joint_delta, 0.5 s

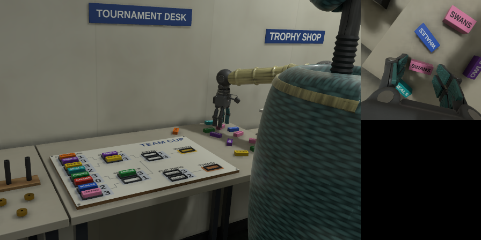R joints 103 56 65 70 102 79 -5, 858 -572 22, 1 0 -100, -29 96 0, 70. Torso joints 547. Base. Camera -266 729 545, 71 -64 -29, -66 -75 5

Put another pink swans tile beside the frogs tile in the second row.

R495500498501499493501500 B500500500
